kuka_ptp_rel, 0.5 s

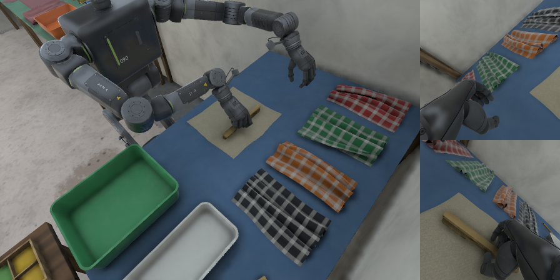R joints 70 -5 -87 75 29 -84 84, 502 133 11, 0 0 -100, 100 -2 0, 16, tips 17 25 106, 17 68 108, 6 44 74, -10 40 66, -21 39 60. L joints 61 55 -49 79 64 -63 9, 600 391 101, 0 0 -100, -99 14 0, 35, tips 15 -22 125, 21 -71 126, 4 -72 125, -12 -72 122, -27 -74 109. Torso joints 273. Base. Camera 899 -369 740, -48 39 -79, 74 66 -12

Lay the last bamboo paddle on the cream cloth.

R: PTP_REL {A1 1.89, A2 1.04, A3 2.23, A4 2.89, A5 1.53, A6 -2.97, A7 -1.14}
L: GRIP(34.7)
